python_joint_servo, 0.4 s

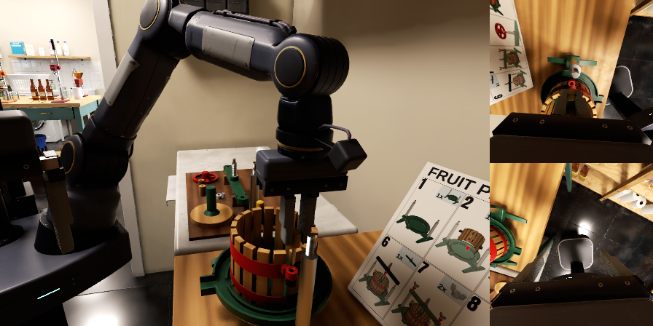R joints -35 35 5 74 -18 85 44, 445 26 279, 0 0 -100, 0 -100 0, 110. L joints 10 28 3 73 -22 78 -31, 522 345 213, -1 0 -100, -48 -88 0, 14. Torso joints 533. Base. Camera 731 68 436, -71 62 -33, 65 76 1
right.servo_j([-0.615, 0.615, 0.095, 1.288, -0.322, 1.480, 0.768])
right.gripper.move(0.110)
left.servo_j([0.174, 0.489, 0.056, 1.270, -0.384, 1.357, -0.543])
left.gripper.move(0.014)
torso.move(0.533)
base.move(0.000, 0.000, 0.000)

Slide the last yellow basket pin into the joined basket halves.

left.servo_j([0.182, 0.485, 0.054, 1.302, -0.379, 1.318, -0.534])
left.gripper.move(0.000)
